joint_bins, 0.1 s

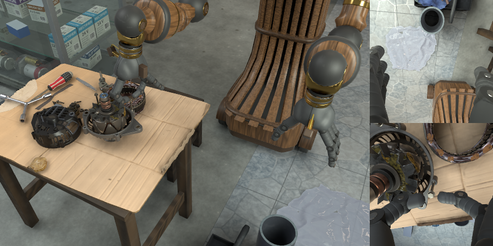R joints 35 -2 77 -6 -106 -168, 655 -239 603, 10 -7 -99, -97 22 -12, 16, tips 0 -18 129, 23 98 133, 0 16 131, -23 101 131. L joints 26 0 88 0 -114 90, 579 237 577, 0 0 -100, 0 -100 0, 126, tips 0 76 145, 23 -74 147, 0 -74 147, -23 -74 147. Torso joints 497. Camera 1271 288 1242, -64 -37 -68, -48 88 -2

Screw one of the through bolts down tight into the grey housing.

128 128 128 128 128 128 12 128 129 128 128 128 128 128 127 128 128 128 128 128 128 128 128 128 128 255 128 128 128 128 128 128 128 128 128 128 128 128 128
